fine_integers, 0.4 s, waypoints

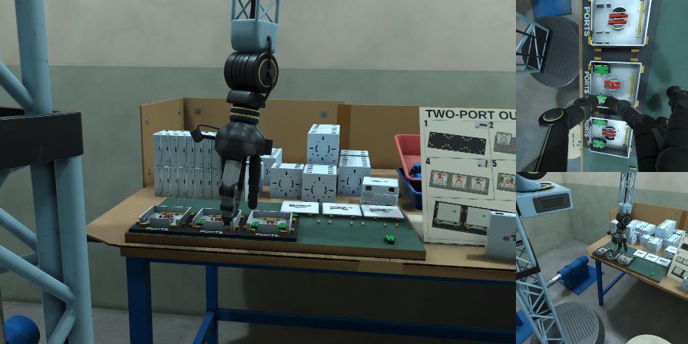R 512 54 65, -19 6 -98, 92 35 -16, 10, tips 0 -18 176, 30 112 166, 0 15 179, -30 112 167. Base. Camera -257 -421 339, 86 46 -21, 47 -88 1
51156,5355,6479,-16901,-24162,887,1044,0,-1832,17610,3034,11218,16609,0,1542,17854,-3034,11185,16692,0,0,0

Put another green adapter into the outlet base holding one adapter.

51072,5678,6325,-17245,-24996,1913,0,0,-1521,17534,3034,11198,16621,0,1042,17698,-3034,11176,16700,2,0,0
